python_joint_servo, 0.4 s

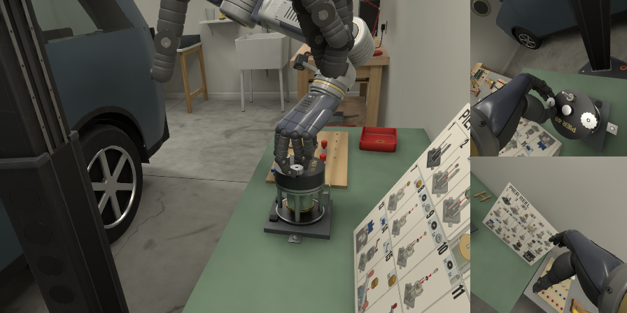R joints 93 49 -53 121 61 -100 1, 369 -393 1248, 0 0 -100, 100 0 0, 96, tips 15 -12 123, 21 106 124, 4 106 125, -13 107 122, -28 104 102. L joints -3 59 -79 40 98 -82 -107, 431 -60 995, 0 0 -100, 81 59 0, 18, tips 15 -30 124, 24 -62 126, 6 -63 125, -10 -43 56, -22 -42 51. Torso joints 817. Base. Camera 387 -644 1288, -11 90 -42, 99 8 -8
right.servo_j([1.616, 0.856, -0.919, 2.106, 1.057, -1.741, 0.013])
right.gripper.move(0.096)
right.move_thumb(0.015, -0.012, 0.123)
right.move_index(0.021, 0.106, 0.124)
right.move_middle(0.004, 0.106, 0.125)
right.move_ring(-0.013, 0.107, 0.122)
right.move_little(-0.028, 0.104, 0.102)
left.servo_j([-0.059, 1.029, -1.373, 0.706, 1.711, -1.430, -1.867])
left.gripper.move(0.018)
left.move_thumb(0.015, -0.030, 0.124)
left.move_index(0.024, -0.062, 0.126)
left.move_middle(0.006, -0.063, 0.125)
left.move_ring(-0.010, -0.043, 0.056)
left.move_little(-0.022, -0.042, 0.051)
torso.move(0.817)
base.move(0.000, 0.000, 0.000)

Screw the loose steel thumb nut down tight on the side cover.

right.servo_j([1.616, 0.857, -0.918, 2.105, 1.059, -1.741, 0.012])
left.servo_j([0.272, 0.909, -1.493, 1.144, 1.511, -1.015, -1.112])
left.gripper.move(0.026)
left.move_thumb(0.015, -0.025, 0.124)
left.move_index(0.024, -0.066, 0.126)
left.move_middle(0.006, -0.068, 0.125)
left.move_ring(-0.011, -0.042, 0.056)
